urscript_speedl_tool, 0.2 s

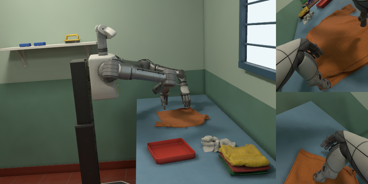R 169 621 2167, 0 100 4, 6 -4 100, 84, tips 10 1 134, 25 101 136, 7 101 135, -12 101 131. L 344 622 2186, 0 100 1, -11 -1 99, 84, tips 11 -1 133, 25 -101 135, 6 -101 135, -12 -101 131. Base. Camera 1482, -2 22 98, 100 7 0

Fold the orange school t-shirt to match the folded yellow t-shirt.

speedl(in_tool([0.001, 0.000, -0.004, 0.00, 0.00, 0.00]), a=5) # right
rq_move(50) # right
set_thumb([-0.001, 0.005, -0.001]) # right
set_index([0.000, 0.000, 0.000]) # right
set_middle([0.000, 0.000, 0.000]) # right
set_ring([0.000, 0.000, 0.000]) # right
speedl(in_tool([0.001, -0.001, -0.003, 0.00, 0.00, 0.00]), a=5) # left
rq_move(49) # left
set_thumb([0.000, 0.000, 0.000]) # left
set_index([0.000, 0.000, 0.000]) # left
set_middle([0.000, 0.000, 0.000]) # left
set_ring([0.000, 0.000, 0.000]) # left
set_base([0.000, 0.000, 0.00])
